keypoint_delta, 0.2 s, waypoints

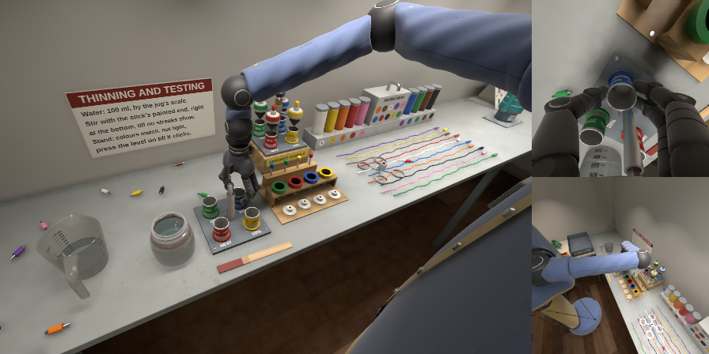R -53 632 673, 0 100 1, 85 1 -53, 37, tips 0 -30 177, 15 29 178, -15 29 178. Base. Camera 695, 4 63 77, 100 -7 0

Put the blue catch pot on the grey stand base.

R501498501495501501503501497t500498500i500503500m500503500 B500500500
